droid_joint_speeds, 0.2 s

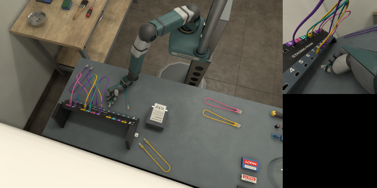R joints -55 69 95 -57 77, 422 591 860, -7 93 -36, 100 8 0, 1, tips 16 36 125, 16 58 126, 7 45 63. Torso joints 680. Base. Camera 28 933 2090, 16 -34 -93, -95 -30 -5

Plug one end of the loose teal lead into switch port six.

[0.03, -0.29, 0.25, 0.20, -0.04, 1.00, 0.000, -0.010, 0.005, 0.000, 0.010, 0.005, 0.000, -0.005, 0.004, 0.000, 0.000, 0.000, 0.00]
